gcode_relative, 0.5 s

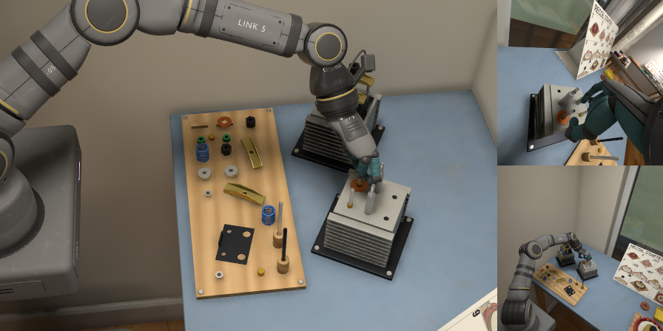R 622 28 133, 9 3 -100, 29 -96 -1, 20, tips 14 17 91, 14 62 91, 5 37 54. Base. Camera 355 -720 1071, 8 64 -77, 99 -12 0

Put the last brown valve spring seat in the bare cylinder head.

G91 G1 X-1.8 Y3.3 Z15.5 A-0.2 B0.1 C18.6 S18.6
M100 (thumb) 0.4 1.0 -0.2
M100 (index) -0.1 -1.2 0.0
M100 (middle) 0.0 -0.7 7.3
